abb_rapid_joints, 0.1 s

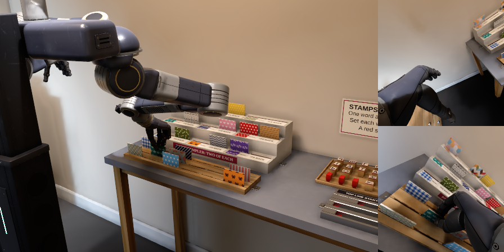R joints 28 67 -111 110 20 -87 101, 435 -64 60, 6 -1 -100, 99 -14 6, 6, tips 15 36 125, 24 57 126, 7 56 126, -10 40 66, -22 39 60. L joints -24 109 70 121 -80 -102 -96, 372 350 320, 0 0 -100, -100 0 0, 96, tips 15 12 123, 21 -106 124, 4 -106 125, -13 -107 122, -28 -104 102. Torso joints 572. Base. Camera -626 -808 589, 82 47 -33, 48 -88 -5
T_ROB_R: MoveAbsJ [28.3,66.6,-110.6,110.2,20.1,-87.2,101.3], vmax, fine, tool0;
T_ROB_R: g_MoveTo 5.6;
T_ROB_R: Set_thumb [15.5,36.1,124.7];
T_ROB_R: Set_index [23.7,57.2,125.7];
T_ROB_R: Set_middle [6.6,56.3,126.0];
T_ROB_R: Set_ring [-9.7,40.0,65.6];
T_ROB_R: Set_little [-21.7,39.1,59.6];
T_ROB_L: MoveAbsJ [-24.3,109.3,70.2,120.9,-79.7,-101.7,-95.6], vmax, fine, tool0;
T_ROB_L: g_MoveTo 96.0;
T_ROB_L: Set_thumb [15.1,12.0,123.1];
T_ROB_L: Set_index [21.1,-105.7,124.2];
T_ROB_L: Set_middle [4.0,-106.2,125.3];
T_ROB_L: Set_ring [-12.5,-106.9,121.5];
T_ROB_L: Set_little [-28.1,-104.4,102.2];
Set_torso [572.3];
Set_base [0.0,0.0,0.0];

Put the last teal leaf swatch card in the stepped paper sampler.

T_ROB_R: g_MoveTo 0.3;
T_ROB_R: Set_thumb [15.5,41.1,124.7];
T_ROB_R: Set_index [23.7,51.2,125.7];
T_ROB_R: Set_middle [6.6,50.3,126.0];
T_ROB_R: Set_ring [-9.7,40.0,65.7];
T_ROB_R: Set_little [-21.4,39.3,58.9];
